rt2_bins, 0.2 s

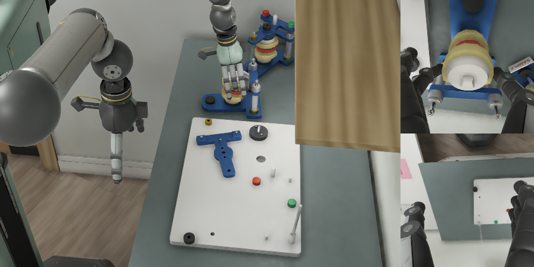R 351 -134 379, 0 0 -100, 0 100 0, 126, tips 0 -75 145, 23 74 147, 0 74 147, -23 74 147. L 570 461 111, 19 1 -98, -10 99 -2, 69, tips 0 45 145, 23 -77 145, 0 -41 146, -23 -78 145. Base. Camera 585 -939 1223, -6 72 -70, 100 9 0

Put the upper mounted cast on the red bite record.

0 128 128 128 128 128 128 0 128 128 128 128 128 128 128 128 128 128 128 128 128 128 128 128 128 128 112 128 138 129 128 128 128 128 113 130 128 128 128 128 128 128
